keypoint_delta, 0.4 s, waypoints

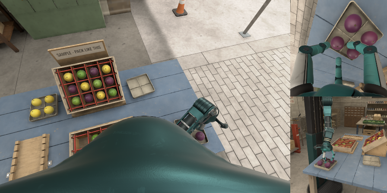R 297 715 226, -1 100 0, -96 -1 -27, 53, tips 0 -35 152, 30 17 152, -31 18 152. Base. Camera 799, 0 88 47, 100 0 0

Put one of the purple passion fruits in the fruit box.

R499507501507499500498501498i500500500m500500500 B500500500
